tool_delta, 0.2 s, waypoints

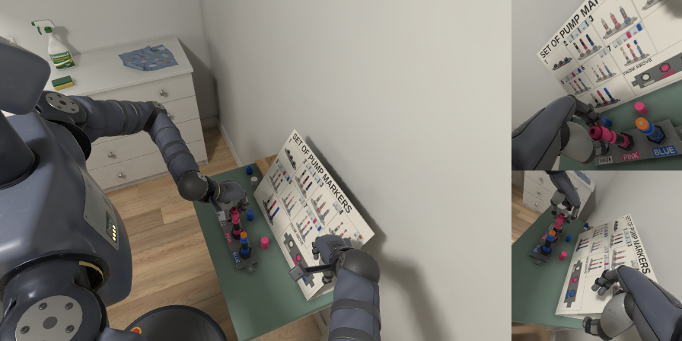R 141 727 356, 0 100 0, -8 0 100, 45, tips 15 16 124, 23 77 125, 6 77 125, -10 40 66, -22 40 60. L -83 792 568, -3 100 5, -79 1 -61, 18, tips 15 -28 124, 23 -62 125, 6 -61 125, -10 -42 56, -22 -42 51. Camera 929, -2 73 68, 100 3 0

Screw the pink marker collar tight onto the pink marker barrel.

R500500500t500500500i500500500m500500500r500500500l500500499 L500500504500500500485t500485496i499505499m500509496r500500501l500500500
